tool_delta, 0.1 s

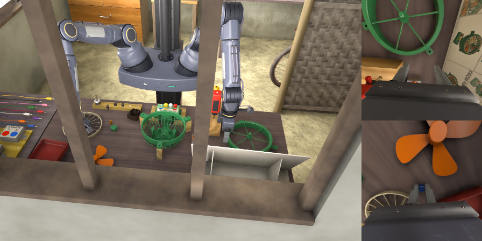R -440 1068 981, 0 100 0, -54 0 -84, 16. L 215 992 981, 0 100 0, -10 0 -99, 65. Base. Camera 1085, 1 68 73, 100 -1 0

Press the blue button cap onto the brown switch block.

R500499492500500500491 L500500500500500500500 B500500500
